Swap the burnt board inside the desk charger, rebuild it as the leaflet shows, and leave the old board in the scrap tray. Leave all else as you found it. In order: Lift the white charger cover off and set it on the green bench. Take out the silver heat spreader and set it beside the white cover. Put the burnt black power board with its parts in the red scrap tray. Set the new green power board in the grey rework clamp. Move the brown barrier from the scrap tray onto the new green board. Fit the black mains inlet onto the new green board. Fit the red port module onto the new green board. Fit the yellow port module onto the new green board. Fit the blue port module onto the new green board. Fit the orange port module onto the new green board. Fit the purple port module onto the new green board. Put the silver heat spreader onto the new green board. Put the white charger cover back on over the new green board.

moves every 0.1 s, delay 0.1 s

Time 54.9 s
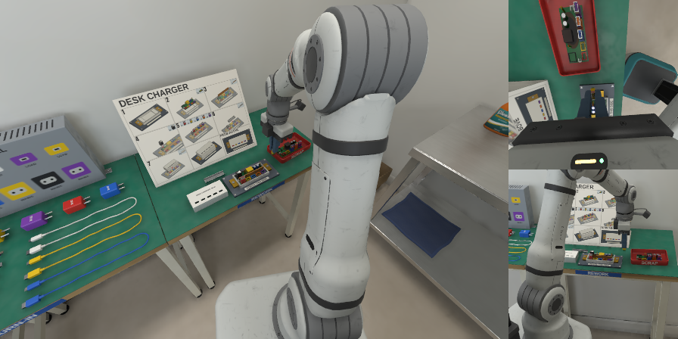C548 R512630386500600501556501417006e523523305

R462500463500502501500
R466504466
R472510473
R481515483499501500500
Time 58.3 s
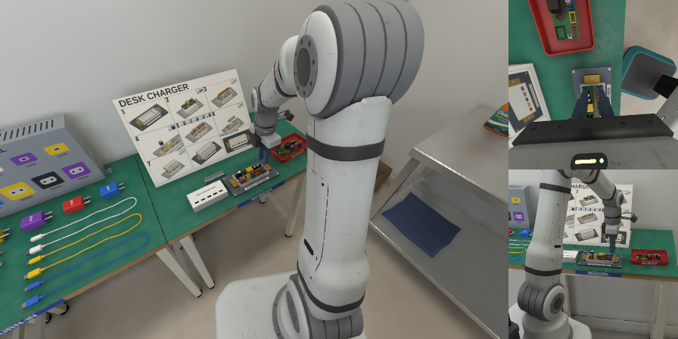C548 R507635381500600499556499417019e521523304

R542501540
R542500539501499500500
R540502537501499500500
R536505534501499500500
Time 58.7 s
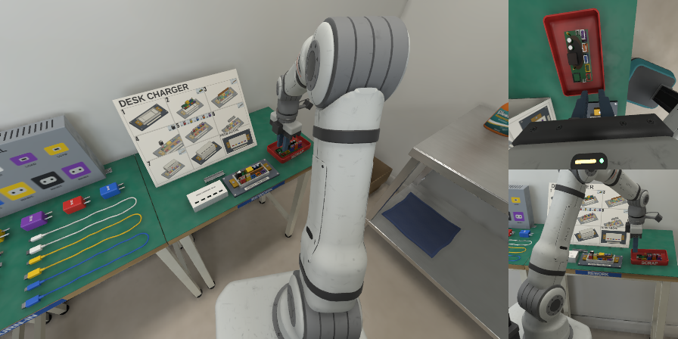C548 R525635397500600500557500418019e526527315

R527508525501499500500
R515510514
R505508505
hold
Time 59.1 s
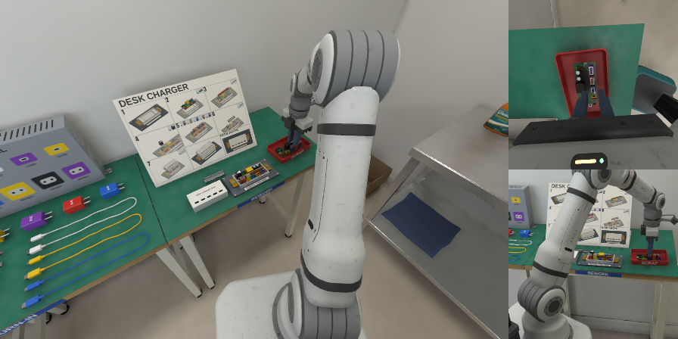C548 R535638406499600500558501419019e531533324

R500502500
hold
hold
hold
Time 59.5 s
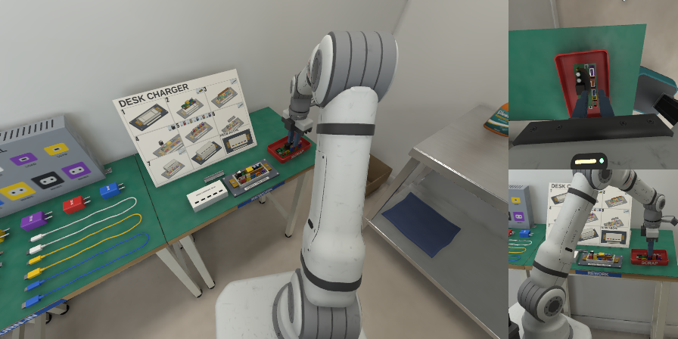C548 R535639407500600501558501419019e531533325

R500504499
R500508500500501500500
R500510500
R500509500
R500505500
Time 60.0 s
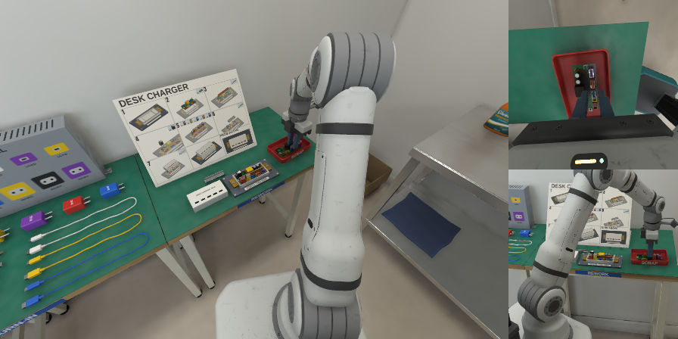C548 R535642406500600501557501418019e531534326

hold
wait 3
R500500500500500500481
hold
hold
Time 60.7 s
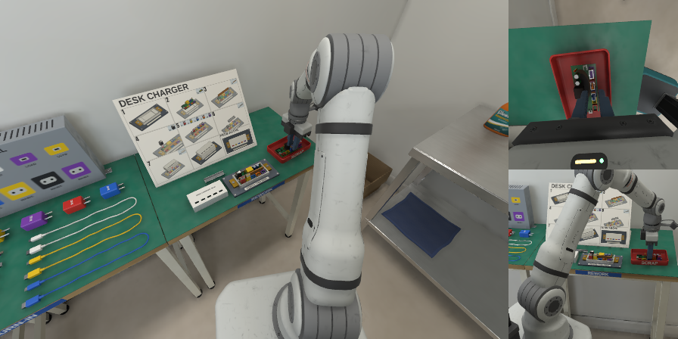C548 R535643407500600501557501418019e531535327

hold
hold
hold
R500495500
R500487500
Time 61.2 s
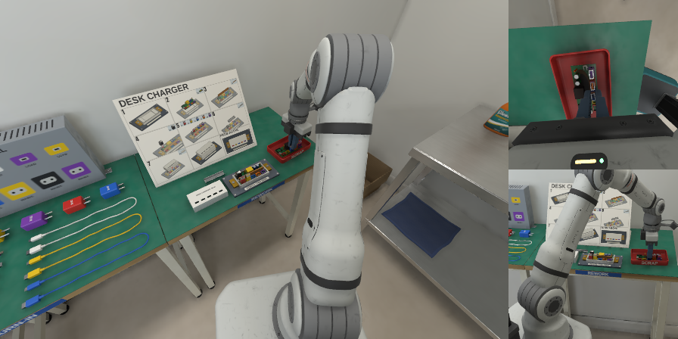C548 R535644407500600501557501418008e531535327

R498477497
R494470493
R485472484
R473482473500501500500
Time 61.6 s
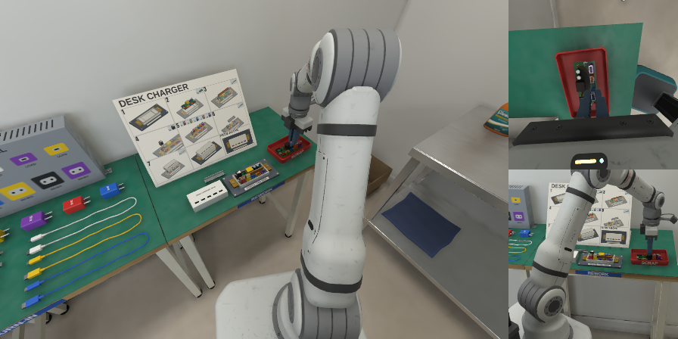C548 R534635405500600501557501418008e530532322

R465492466
R462497463500501501500
R462499462499501501500
R461500462499502500500
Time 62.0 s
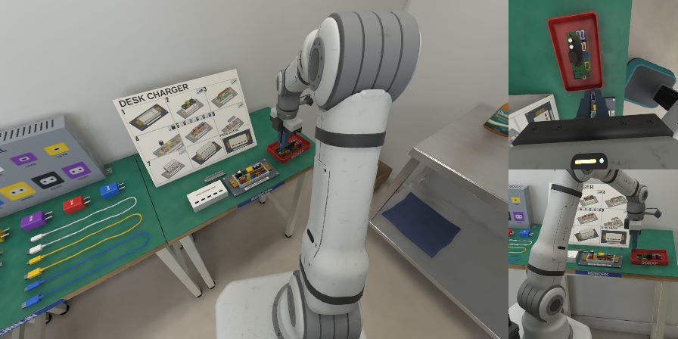C548 R521630393500600502556501417008e526525310

R461500462
R461501463500501501500
R466504466500501501500
R472510473
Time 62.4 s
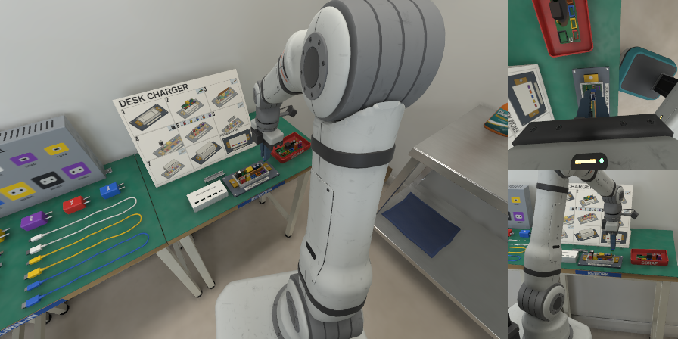C548 R504630377500600501555501416008e521521299

R482514483
R492516493
R498513498
R500508500
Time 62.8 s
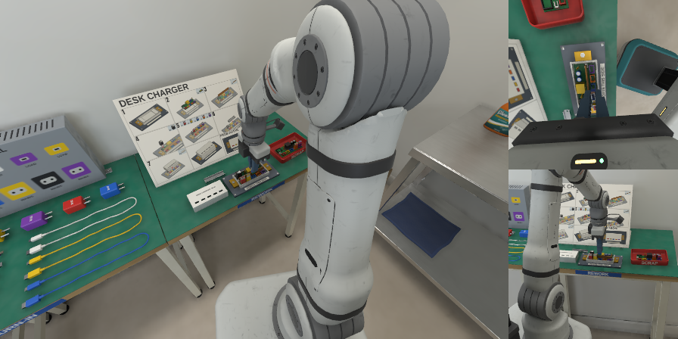C548 R496635369500600501554501416008e519520297

R500503500
hold
hold
hold
R500502500
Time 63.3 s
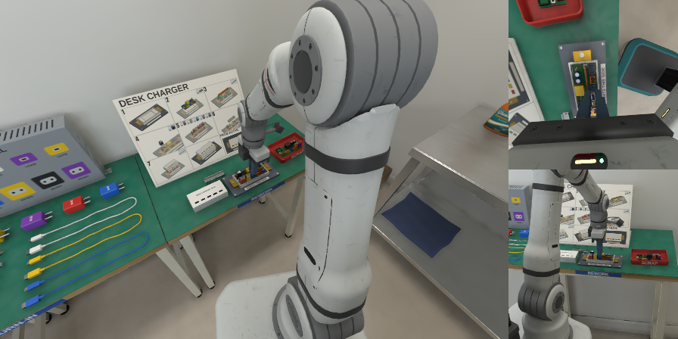C548 R496637369499600501554501416008e519521298

R500504500501501500500
R500505500
R500505500
R500505500
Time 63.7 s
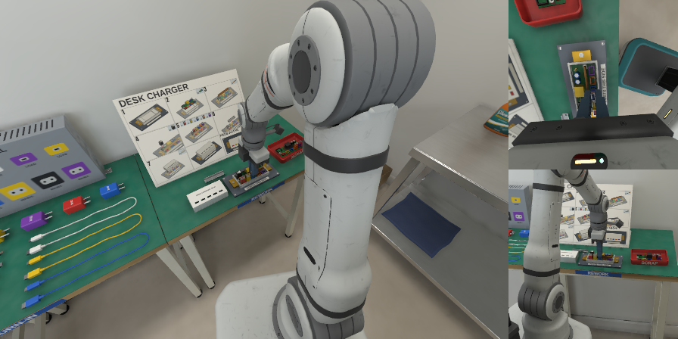C548 R496639369499600502553502415008e518521298

R500505500
hold
hold
R500500500500500500511
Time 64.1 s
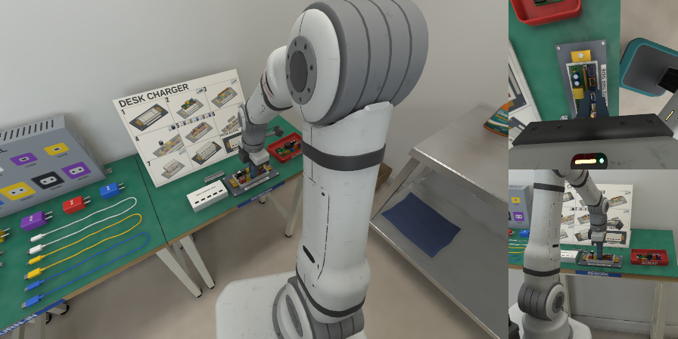C548 R496641369499600502553502415008e518521299

hold
hold
hold
R500498500
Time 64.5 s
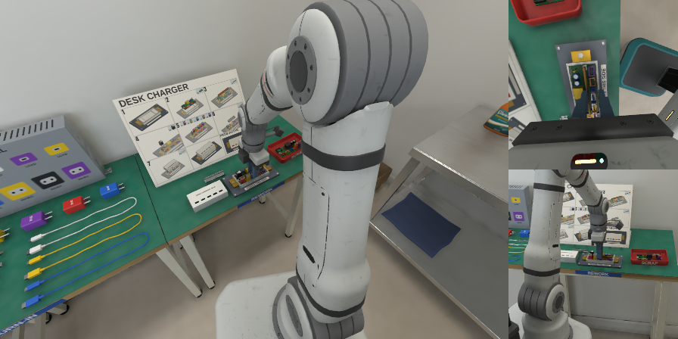C548 R496641369499600502553502415019e518521299

R502490502
R507482506
R519483517
R532490529499499500500
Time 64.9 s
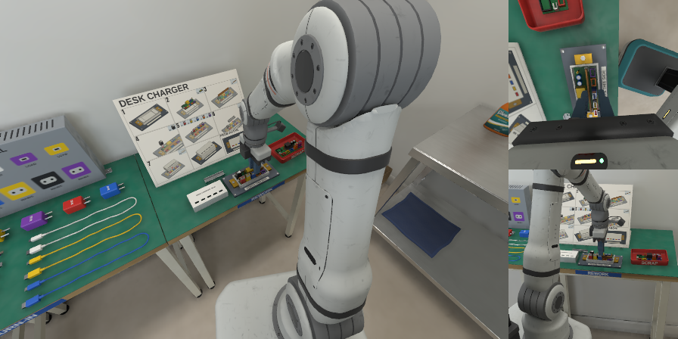C548 R498636371499600502553502416019e519521298

R539497537
R541500540500499500500
R542500540500498500500
R543500540
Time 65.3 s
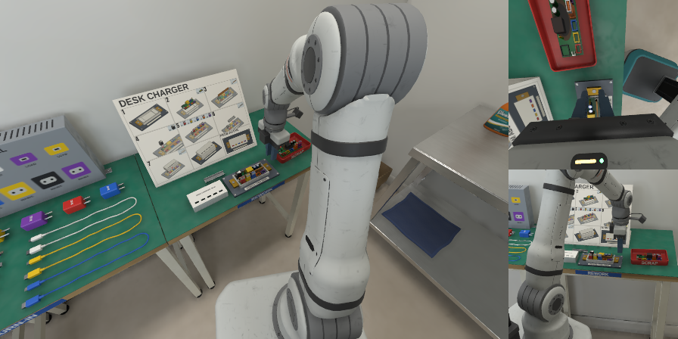C548 R514634386499600501555502416019e523523306

R543501540500499499500
R541501539501499499500
R537504536501499499500
R532506530500499499500
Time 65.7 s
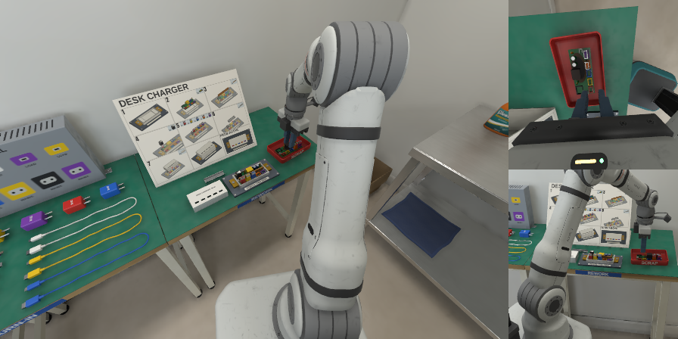C548 R532635402499600501557501418019e529529319

R521509519
R510510509
R502507503501500500500
R500503501
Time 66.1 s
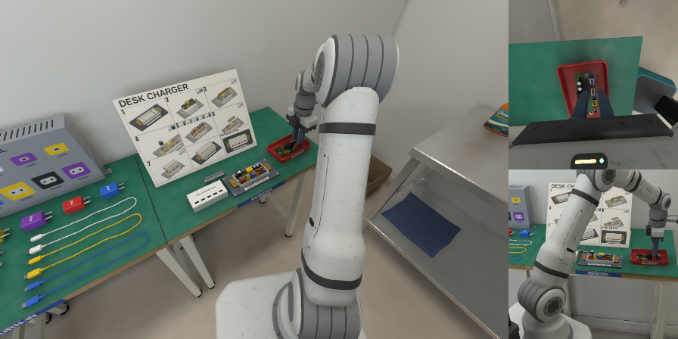C548 R539639410499600500557501418019e533535327

hold
hold
hold
R500504499
R500508499
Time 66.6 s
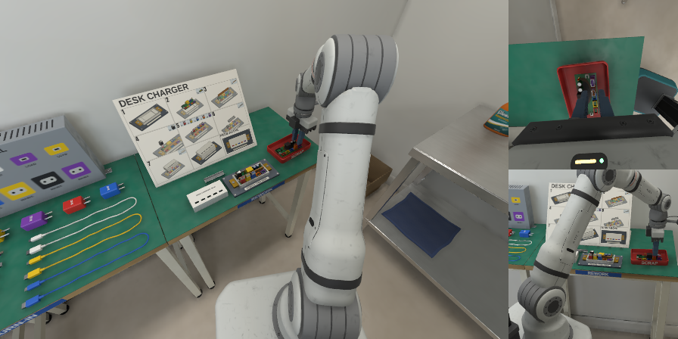C548 R539639410499600501557501418019e533535327

R500510499
R500509500
R500506500
hold
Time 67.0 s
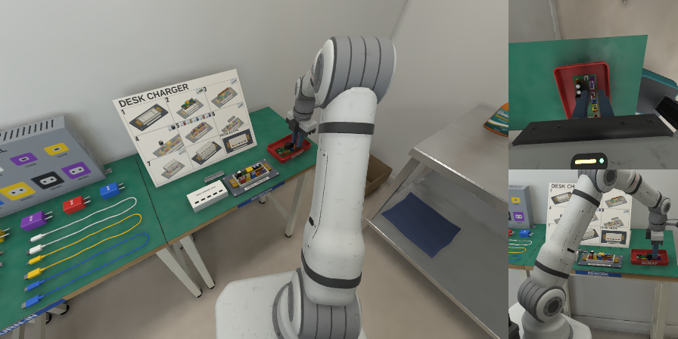C548 R539643409499600501557501418019e533536328

hold
hold
R500499500500499500481
hold
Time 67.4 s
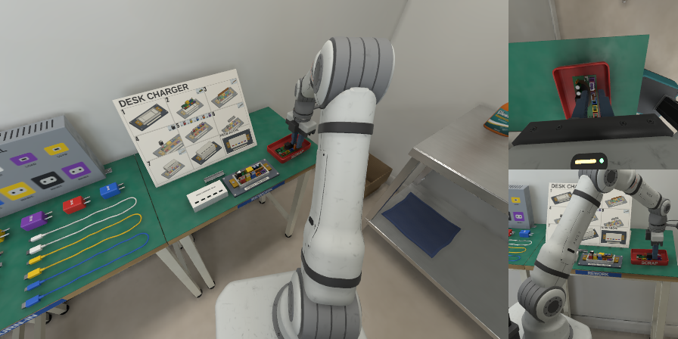C548 R539644409499600501557501418019e533536329

R500500500500500500500
hold
hold
hold
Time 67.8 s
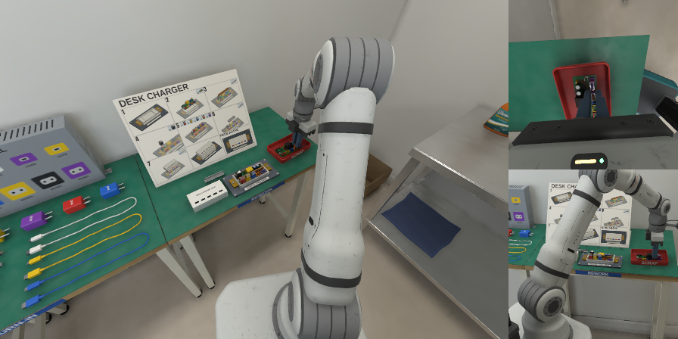C548 R539644409499600501558501418008e533536329

R500495499
R500487499
R498477497
R494470493
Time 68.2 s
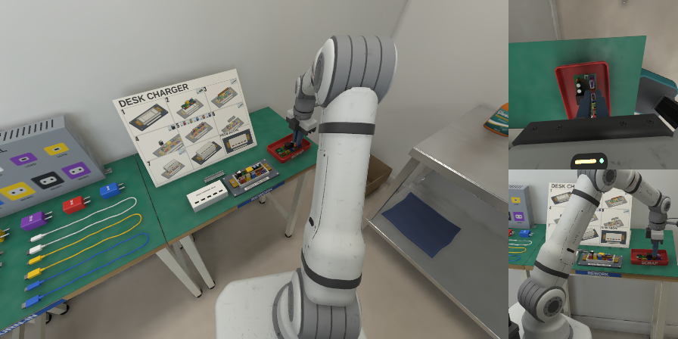C548 R539640409499600501558501418008e533535328

R485472485
R473482474500501500500
R464492465
R462497462500502500500
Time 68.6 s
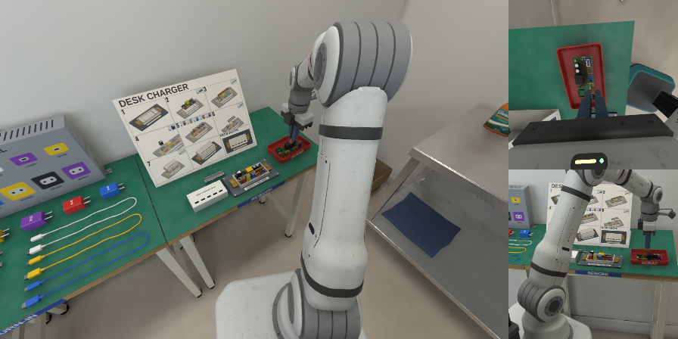C548 R531631401500600501557501418006e530530319

R462499462
R462500463499502501500
R462501463
R462501463500501500500
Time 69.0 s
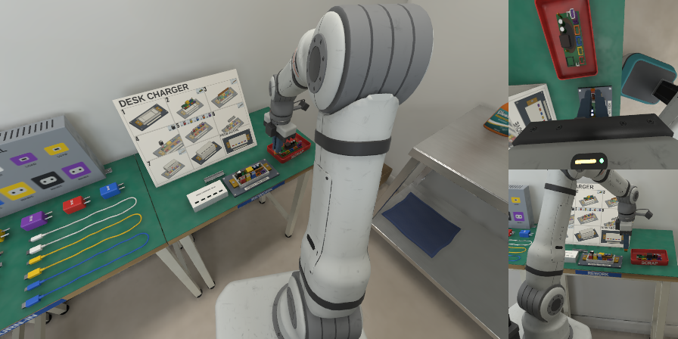C548 R515630386499600501555501416006e525523306

R465504466500501500500
R472509472
R482515483
R492516493
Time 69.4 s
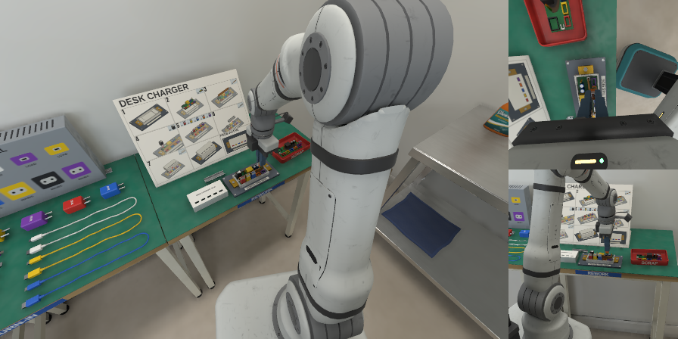C548 R502633372500600501554501416006e521520297

R498513498
R500507500
R500503500
hold
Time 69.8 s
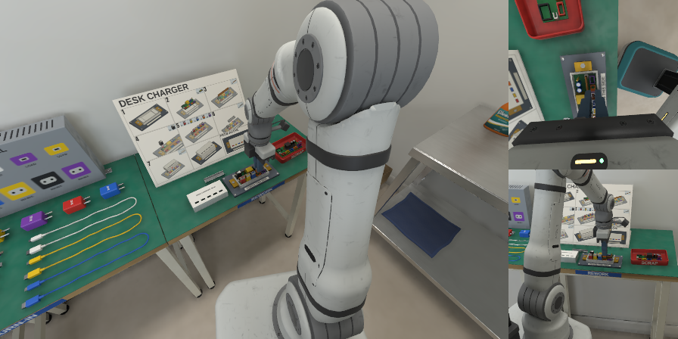C548 R500637371500600501554501416006e520521299

hold
hold
R500501501498501499500
R501502501497501498500
R500503501
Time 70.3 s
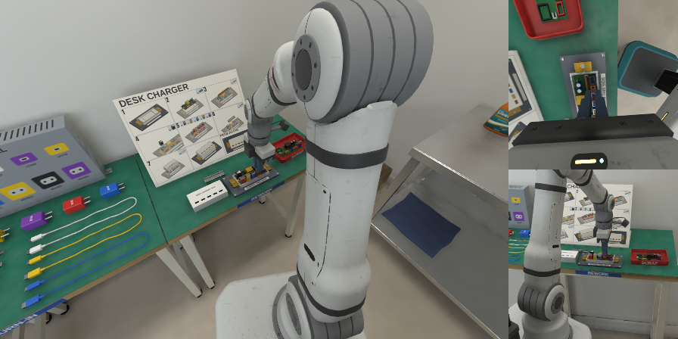C548 R500638372500600499553499415006e519521300

R500504500
R500505499
R500505500
hold
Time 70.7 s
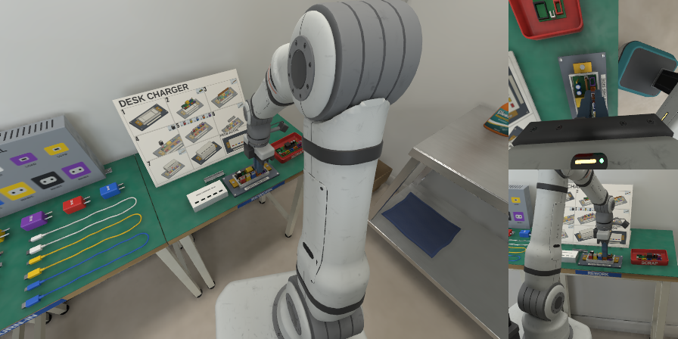C548 R501640372501600498553498415006e519522302

hold
hold
R500500500500500500513
hold
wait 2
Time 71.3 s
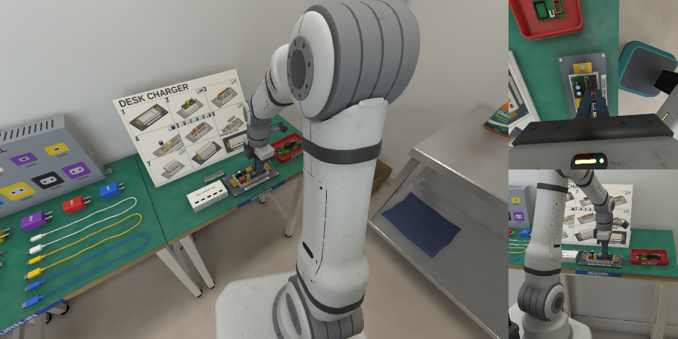C548 R500640372501600498553498415013e519522302

hold
hold
R502495500
R503485502
R512482511
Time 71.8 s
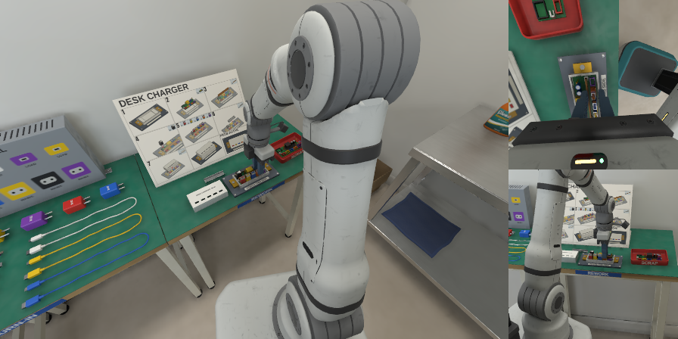C548 R501640372501600498553498415019e519522302

R525487525
R536494535500499501500
R541499538501498501500
R542500539
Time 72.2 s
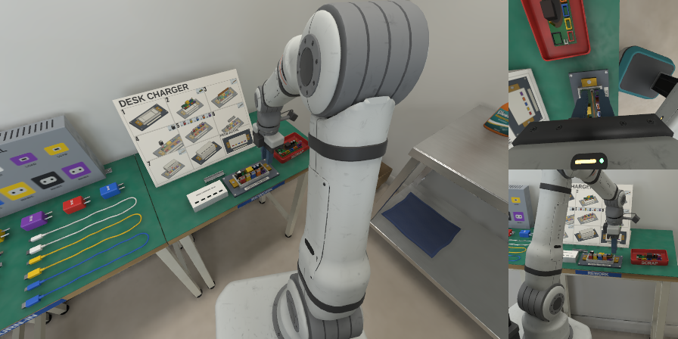C548 R510634381501600498554498416019e522523305

R542501540501498500500
R542501540501498500500
R542501539
R540503537502499500500
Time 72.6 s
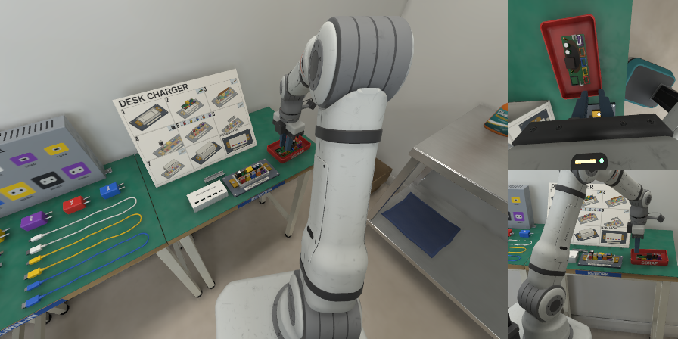C548 R528635397499600499556500417019e528528317

R536506534
R527508525501499500500
R514510514
R504508505
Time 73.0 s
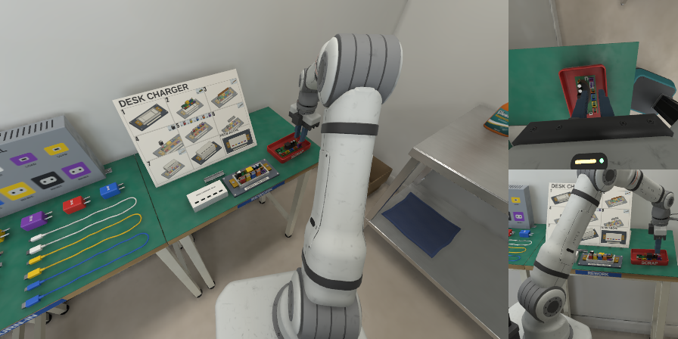C548 R543637411499600501557501418019e534535327

R501505501
hold
hold
hold
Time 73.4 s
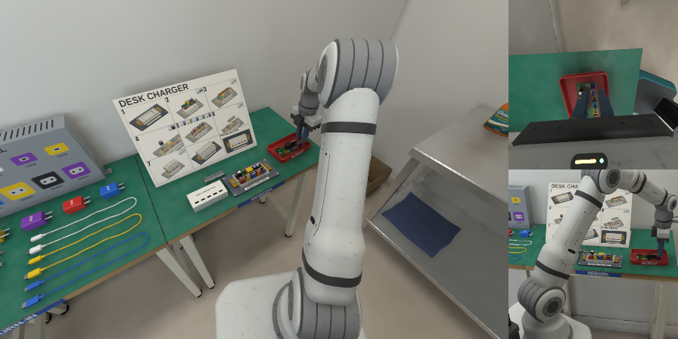C548 R544639412499600501557501418019e535537329

R500504500
R500508500
R500510500
R500509500
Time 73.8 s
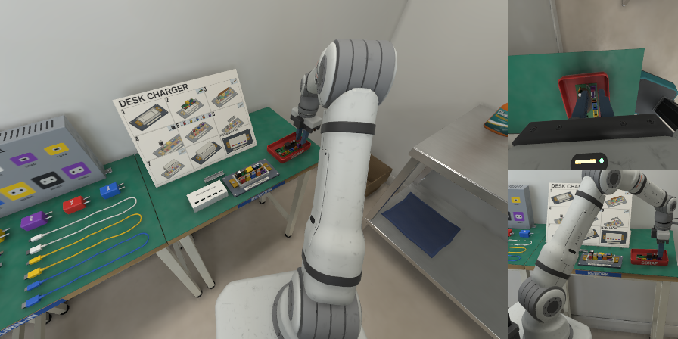C548 R544642412499600501557501418019e535537330

R500506500
hold
hold
hold
R500499500500499500481
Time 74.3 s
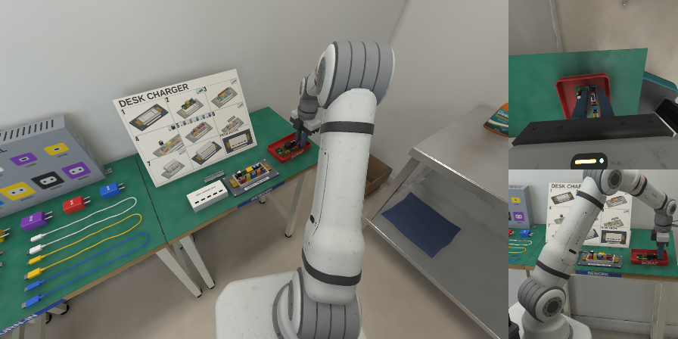C548 R544644413499600501557501418019e535538331

hold
hold
hold
hold
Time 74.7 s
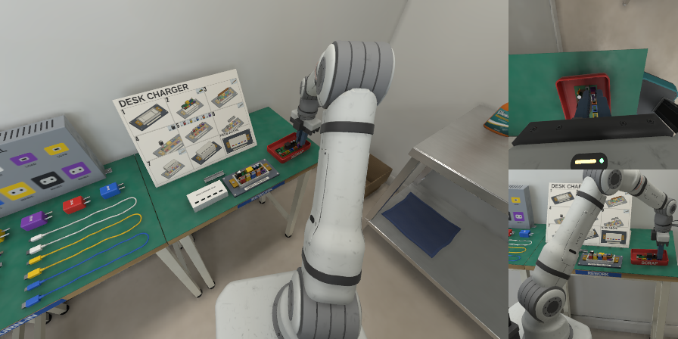C548 R544644412499600501558501419009e535538331

hold
R500496500
R500488500
R498478497
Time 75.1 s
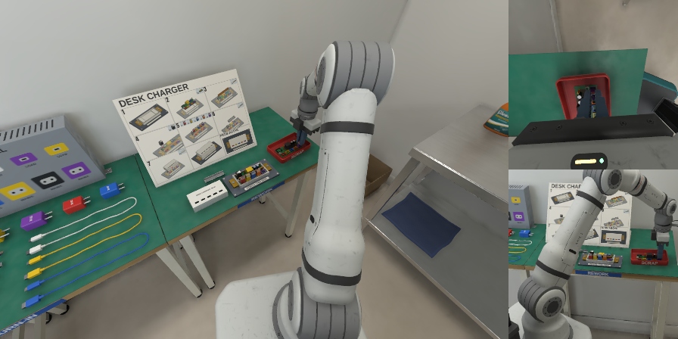C548 R544643412499600501558501418006e535538331

R494470493500501500500
R485472484
R473482473500501500500
R464492465500501500500
